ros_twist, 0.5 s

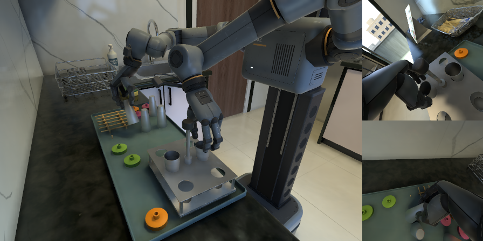R 629 -221 126, -1 41 -91, 65 -69 -32, 19, tips 17 28 124, 25 63 124, 6 65 124, -14 43 56. L 549 112 114, -5 -1 -100, -9 -100 2, 47, tips 17 -13 124, 26 -76 125, 6 -78 125, -13 -42 58. Base. Camera 851 463 428, -49 -73 -48, -82 57 -2

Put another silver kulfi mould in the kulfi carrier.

right_twist: {linear: {x: -0.022, y: 0.006, z: 0.064}, angular: {x: 0.87, y: 0.06, z: -0.16}}
right_gripper: {position: 0.005}
right_thumb: {thumb_x: 0.000, thumb_y: 0.000, thumb_z: 0.000}
right_index: {index_x: 0.000, index_y: 0.000, index_z: 0.000}
right_middle: {middle_x: 0.000, middle_y: 0.000, middle_z: 0.000}
right_ring: {ring_x: 0.000, ring_y: 0.000, ring_z: 0.000}
left_twist: {linear: {x: -0.013, y: -0.174, z: 0.095}, angular: {x: -0.62, y: -0.02, z: -0.07}}
left_gripper: {position: 0.054}
left_thumb: {thumb_x: 0.000, thumb_y: -0.002, thumb_z: 0.000}
left_index: {index_x: 0.000, index_y: 0.000, index_z: 0.000}
left_middle: {middle_x: 0.000, middle_y: 0.000, middle_z: 0.000}
left_ring: {ring_x: 0.001, ring_y: 0.001, ring_z: 0.009}
cmd_vel: {linear: {x: 0.000, y: 0.000}, angular: {z: -0.002}}
